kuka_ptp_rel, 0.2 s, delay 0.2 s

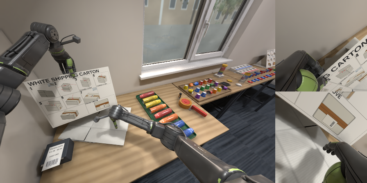R joints 52 -4 -67 73 18 -72 48, 526 133 92, 1 1 -100, 94 34 1, 96, tips 15 -20 118, 21 114 120, 4 114 121, -13 115 117, -28 112 97. L joints 101 32 -69 45 67 -98 27, 629 332 410, -27 -9 -96, -91 -29 28, 0, tips 15 -38 123, 21 -50 125, 3 -49 124, -13 -47 122, -27 -48 109. Torso joints 467. Base. Head -5 38. Camera 112 -4 669, 79 -7 -62, -8 -100 0

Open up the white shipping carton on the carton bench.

R: PTP_REL {A1 0.59, A2 0.50, A3 -4.42, A4 -2.90, A5 1.08, A6 4.25, A7 2.97}
L: PTP_REL {A1 -0.08, A2 0.03, A3 0.00, A4 0.05, A5 0.00, A6 0.06, A7 0.03}
